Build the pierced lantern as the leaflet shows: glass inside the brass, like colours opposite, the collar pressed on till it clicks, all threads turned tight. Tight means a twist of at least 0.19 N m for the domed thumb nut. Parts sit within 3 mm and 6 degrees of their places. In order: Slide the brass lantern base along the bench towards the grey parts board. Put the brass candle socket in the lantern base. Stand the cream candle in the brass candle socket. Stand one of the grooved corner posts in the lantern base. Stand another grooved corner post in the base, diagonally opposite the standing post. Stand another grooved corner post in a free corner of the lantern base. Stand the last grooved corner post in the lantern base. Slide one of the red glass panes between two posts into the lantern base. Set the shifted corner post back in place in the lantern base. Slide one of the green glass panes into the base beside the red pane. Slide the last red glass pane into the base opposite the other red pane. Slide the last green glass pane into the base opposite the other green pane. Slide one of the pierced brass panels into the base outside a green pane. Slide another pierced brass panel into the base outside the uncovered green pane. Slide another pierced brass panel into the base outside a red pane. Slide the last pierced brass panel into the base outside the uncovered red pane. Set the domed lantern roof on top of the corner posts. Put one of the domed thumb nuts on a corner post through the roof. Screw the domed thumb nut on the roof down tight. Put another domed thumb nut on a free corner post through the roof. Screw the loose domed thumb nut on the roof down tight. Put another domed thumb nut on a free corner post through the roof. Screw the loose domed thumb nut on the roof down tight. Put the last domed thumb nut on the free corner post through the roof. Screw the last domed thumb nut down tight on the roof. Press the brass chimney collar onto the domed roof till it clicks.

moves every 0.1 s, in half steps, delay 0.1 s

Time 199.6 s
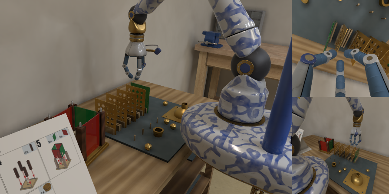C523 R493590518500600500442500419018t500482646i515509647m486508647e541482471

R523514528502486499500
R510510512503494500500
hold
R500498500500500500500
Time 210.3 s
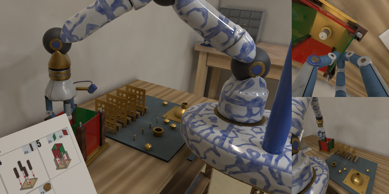C523 R441602424500600501462501408000t500491646i505504646m495504646e511501438

R500500500
Rt500518489i480488484m522487483
Rt500506497i493496496m508495496
Rt500499500i501500500m499500500
Rt500499500i501500500m499500500
Rt500499499i501500499m499501499
Rt500499499i501501499m498501499
Rt500495500i505503500m494503500
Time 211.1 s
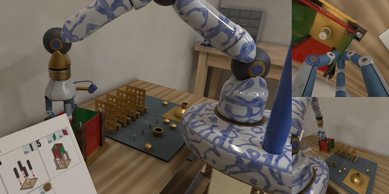C523 R441602424500600501462501408004t500488647i508505646m493505646e511501437

Rt500493500i506503500m493503500
Rt500495500
Rt500499500m496501500
R500496500t500501500
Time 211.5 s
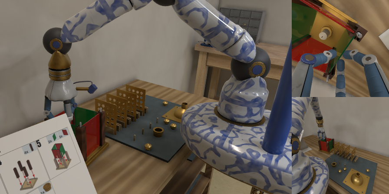C523 R441602424500600501462501408017t500482646i513508646m487508646e511501437

R500482500
R500462500i501500500
R503438503
R507420512
